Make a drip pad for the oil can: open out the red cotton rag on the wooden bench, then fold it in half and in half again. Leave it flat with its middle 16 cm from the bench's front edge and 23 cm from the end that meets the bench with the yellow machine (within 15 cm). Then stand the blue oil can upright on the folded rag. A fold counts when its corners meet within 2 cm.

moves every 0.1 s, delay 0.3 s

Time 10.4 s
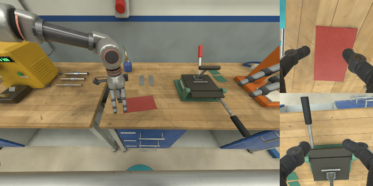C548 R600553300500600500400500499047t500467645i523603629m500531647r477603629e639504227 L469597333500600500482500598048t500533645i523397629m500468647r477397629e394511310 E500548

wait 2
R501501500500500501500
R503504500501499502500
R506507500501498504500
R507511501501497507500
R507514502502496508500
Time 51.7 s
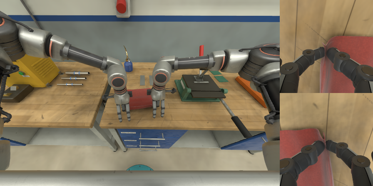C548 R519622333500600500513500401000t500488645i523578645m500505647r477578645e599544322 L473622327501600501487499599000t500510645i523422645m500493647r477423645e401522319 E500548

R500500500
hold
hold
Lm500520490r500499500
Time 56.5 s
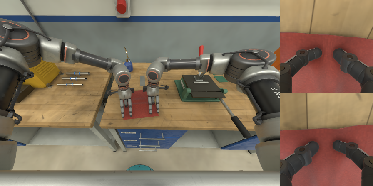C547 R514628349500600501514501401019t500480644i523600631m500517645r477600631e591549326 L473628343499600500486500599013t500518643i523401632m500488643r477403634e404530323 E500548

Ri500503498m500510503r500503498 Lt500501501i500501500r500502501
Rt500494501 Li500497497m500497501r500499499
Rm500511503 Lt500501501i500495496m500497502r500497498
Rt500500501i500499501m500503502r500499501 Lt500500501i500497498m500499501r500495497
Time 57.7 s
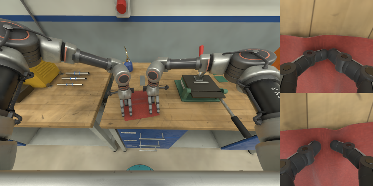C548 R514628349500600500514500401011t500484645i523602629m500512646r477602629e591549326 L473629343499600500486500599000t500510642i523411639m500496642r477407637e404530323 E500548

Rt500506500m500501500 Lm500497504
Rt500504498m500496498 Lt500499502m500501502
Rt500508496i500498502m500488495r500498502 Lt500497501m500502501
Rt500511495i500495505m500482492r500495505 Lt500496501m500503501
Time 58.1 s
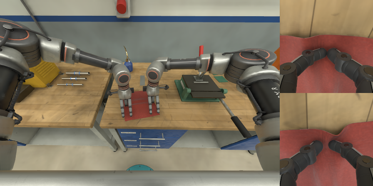C547 R514628349500600500514500401007t500486646i523602629m500511647r477602629e591549326 L473628343499600500486500599000t500510644i523401632m500493645r477401632e404530323 E500548

Rt500511495i500492507m500482492r500492507 Lt500496500m500504500
Ri500493506r500493506 Lt500495500m500504500
Ri500494505r500494505 Lt500494500m500505500
Ri500494504r500494504 Lt500493499m500506500
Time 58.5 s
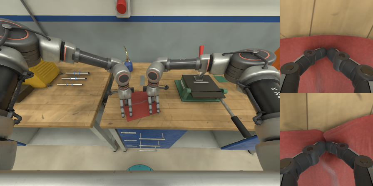C548 R514628349500600501514501401000t500491643i523599632m500504644r477599632e591549326 L473628343500600500486500599000t500509645i523398629m500494647r477398629e404529322 E500548

Ri500495504r500495504 Lt500494497i500501501m500508497r500500501
Lt500488494i500505504m500516492r500502502
Ri500495503r500495503 Lt500483491i500506505m500523487r500506505
Ri500497502r500497502 Li500506505m500522488r500506505
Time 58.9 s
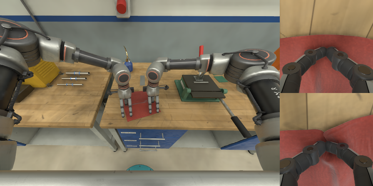C547 R514628349500600501514501401000t500491643i523591638m500504644r477591638e591549326 L473628343500600500486500599000t500508647i523398629m500495648r477398629e404529322 E500548

Lt500484492i500506505r500506505
Ri500498501r500498501 Li500506505r500506505
Ri500499501r500499501 Li500507505r500507505
Li500507504r500507505
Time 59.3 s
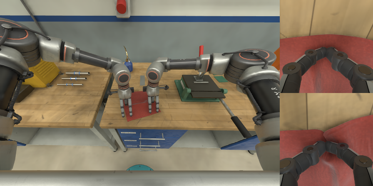C548 R514628349500600501514501401000t500491643i523587641m500504644r477587641e591549326 L473628343500600500486500599000t500507646i523403634m500495647r477402633e404529322 E500548

Ri500499500r500499500 Li500507504r500507504
Ri500502499r500502499 Li500507504r500507504
Ri500502499r500502499 Li500507504r500507504
Ri500499500r500499500 Li500507503r500507504
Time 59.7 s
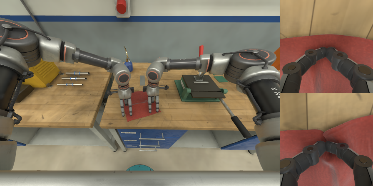C547 R514628349500600501514501401000t500491643i523587642m500504644r477587642e591549326 L473628343500600500486500599000t500507646i523412640m500495647r477410639e404529322 E500548

Ri500501499r500501499 Li500505502r500507503
Ri500501499r500501499 Li500504502
Ri500498501r500498501 Lr500504501
Ri500496502r500496502
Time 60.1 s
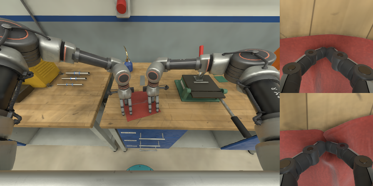C547 R514628349500600501514501401000t500491643i523586642m500504644r477586642e591549326 L473628343500600500486500599000t500507646i523420644m500495647r477418643e404529322 E500548

hold
Ri500496502r500496502
Ri500496502r500496502
hold
Ri500497501r500497501
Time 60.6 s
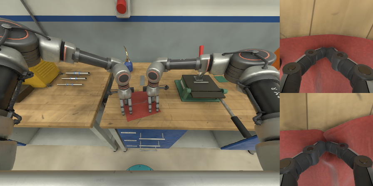C548 R514628349500600501514501401000t500491643i523583643m500504644r477583643e591549326 L473628343500600500486500599000t500507646i523422645m500495647r477423645e404529322 E500548

hold
Lr500499500
Rt500502498i500506497m500495497r500506497 L500500500t500493495i500494497m500511493r500494498
R500500500t500489501i500514492m500511501r500514492 L500497500t500510499i500483490m500492499r500486493
Rt500481501i500521486m500523502r500522486 L500497501t500517499i500482489m500479499r500479487
Rt500481502i500518487m500524503r500518487 Lm500478500
Rt500482501i500511492m500520502 Lt500517500i500488491r500488491
Rt500485501i500506496m500515501 Lr500493494
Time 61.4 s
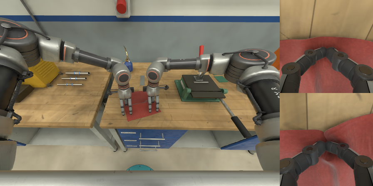C548 R514628349500600500514500401000t500490643i523584642m500505644r477584642e591549326 L473627343499600500486500599000t500508645i523417643m500494646r477417643e404529322 E500548

Rt500488501m500512501r500503498 Li500494495
Rt500493500m500509501r500502498
Rt500497500m500505501r500504497
R500500501t500505499i500499500m500494499r500501499 L500499500
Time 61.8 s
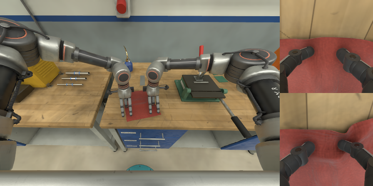C548 R514628349500600500514500401037t500471645i523602629m500526646r477599633e591549326 L473627343499600500486500599035t500526645i523400631m500474646r477400631e404529322 E500548

R500492503t500511498i500497502m500485497r500496503 L499493502
R499483506t500515497i500494505m500479495r500493506 L499486506
R498476512i500494504r500493506 L499479513
R496473519t500495502i500508493m500510503r500508493 L498476520
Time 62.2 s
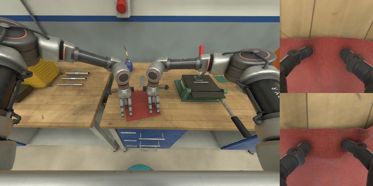C548 R514628349500600500514500401043t500468644i523601631m500529646r477602630e591549326 L473627343499600500486500599039t500529645i523398629m500472646r477397629e404529322 E500548

R494479529r500508493 L497481529e502495499
R492488536 L497489537
R491498539 L497499540
R492505536 L497506538
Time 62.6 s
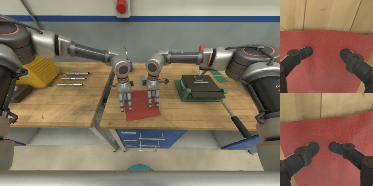C548 R513618354500600500514500401014t500480642i523592638m500512642r477595636e589544326 L473618348499600500486500599039t500529645i523397629m500472646r477397629e402526321 E500548

R496506522 L498505523
R499502507
L500500499
hold
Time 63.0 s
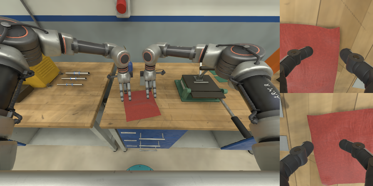C548 R509616370500600499514499401037t500471645i523601631m500527646r477602629e580546328 L471616364500600499486501599040t500529645i523397629m500472646r477397629e406529323 E500548

R501503500 L500502500
R504512501500498500500 L502512497500498500500
R507521500500496500500 L504522492500496499500
R505522499500497500500 L504522493501497499500
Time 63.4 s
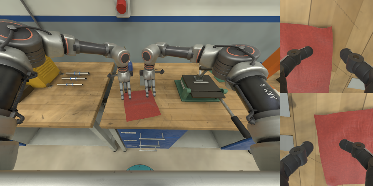C547 R509617372500600500514500401038t500471645i523601630m500527646r477602629e579547329 L471617367499600500486500599040t500529645i523397629m500472646r477397629e406530324 E500548

R502518499500498500500 L501518497501498500500
R501515500 L500514499
R500512500 L500511500
R500506500 L500506500
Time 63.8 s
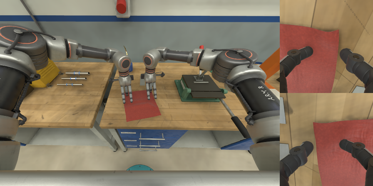C548 R511624371500600500518500402038t500471645i523601630m500527646r477602629e580550328 L472624364500600501482499598040t500529645i523397629m500472646r477397629e406533324 E500548

R500503500 L500504500
Rm500502501e499497500 Lm500499501
hold
Lm500498502
